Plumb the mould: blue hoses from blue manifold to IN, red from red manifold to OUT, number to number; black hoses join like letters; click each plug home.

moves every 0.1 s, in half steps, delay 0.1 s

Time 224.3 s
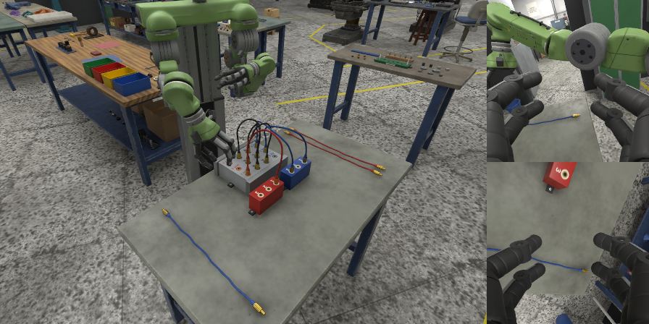C538 R481638428539592494587461470055t518465646i518535647m482535647r482465647e435611500 L477614525431503428432529567055t518535646i518464646m482464646r482535646e496660626

R487474489495500512500 L430560566475498516500
R487472491493500512500 L437552570477496515500
R488474493493500510500 L446530563483496511500
R490478493496502506500 L455510549489498507500
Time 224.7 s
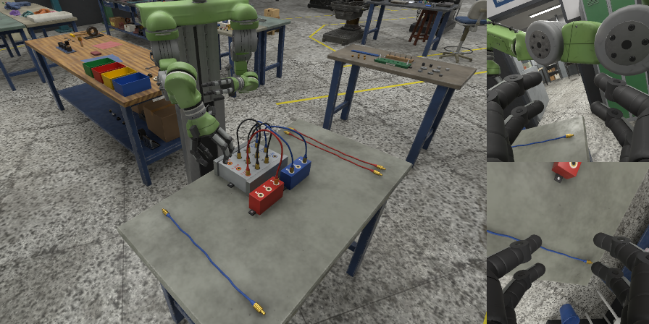C538 R478633425529595490591469472055t518465646i518535647m482535647r482465647e437604498 L460627539434480428426533559055t518535646i518464646m482464646r482535646e497660660

R494488496 L472500528494498504500
hold
L496498502
hold
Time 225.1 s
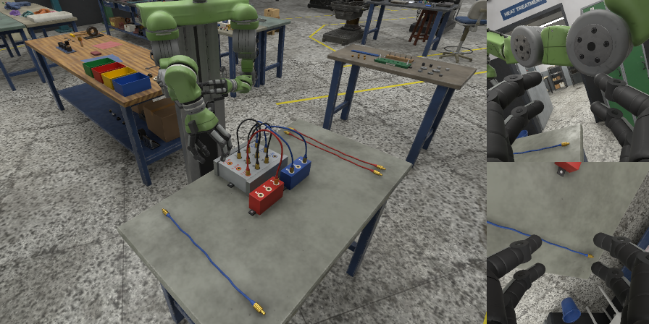C538 R477631424528595489591470471055t518465646i518535647m482535647r482465647e437603497 L456627544435476428425533557055t518535646i518464646m482464646r482535646e503659664

R498498504
hold
hold
hold
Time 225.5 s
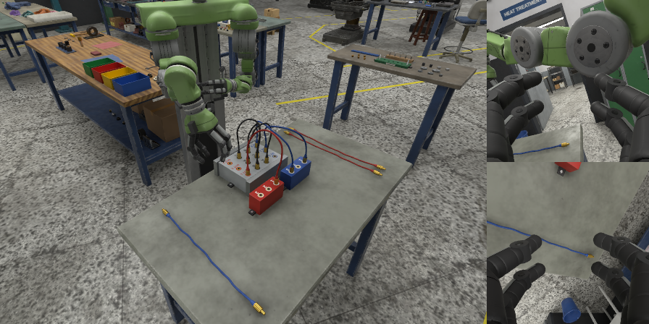C538 R477631424528595489591470471055t518465646i518535647m482535647r482465647e437603498 L455627544435476428425534557055t518535646i518464646m482464646r482535646e504659664

L502500502
R500500504
hold
R500498504
